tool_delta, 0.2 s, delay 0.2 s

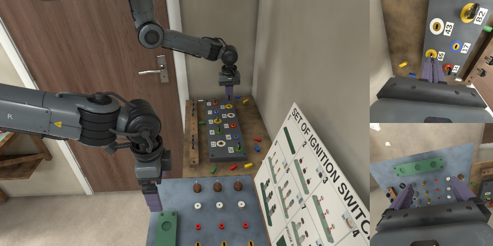R -113 467 369, 0 100 0, 2 0 100, 94. L 156 593 990, 0 100 0, -100 0 3, 6. Base. Camera 652, -6 59 80, 99 10 0

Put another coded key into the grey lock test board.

L500500518500500500494 B500500500
